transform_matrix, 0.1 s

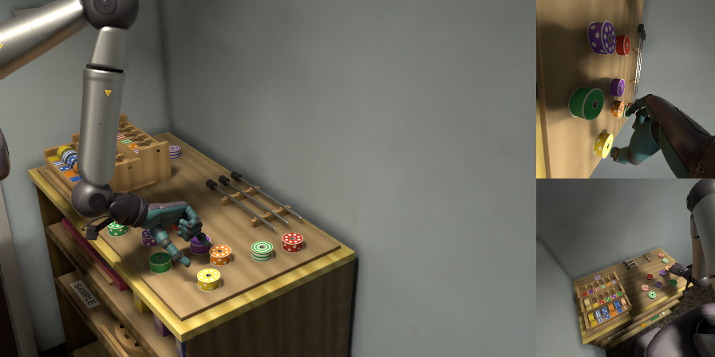R 412 -294 66, 36 -67 -65, 87 50 -2, 43, tips 15 7 124, 15 86 125, 6 44 74, -10 40 66, -22 39 59. Base. Camera -114 -1224 784, 54 70 -46, 79 -61 0
matrix: -0.341 0.866 0.365 0.412 0.556 0.499 -0.665 -0.294 -0.758 -0.024 -0.652 0.066; gripper: 0.043; thumb: 0.015 0.007 0.124; index: 0.015 0.086 0.125; middle: 0.006 0.044 0.074; ring: -0.010 0.040 0.066; little: -0.022 0.039 0.059
base: 0.000 0.000 0.000

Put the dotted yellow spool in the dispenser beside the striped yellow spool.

matrix: -0.340 0.862 0.375 0.408 0.479 0.502 -0.720 -0.333 -0.809 -0.064 -0.584 0.056; ring: -0.010 0.040 0.065; little: -0.021 0.039 0.059
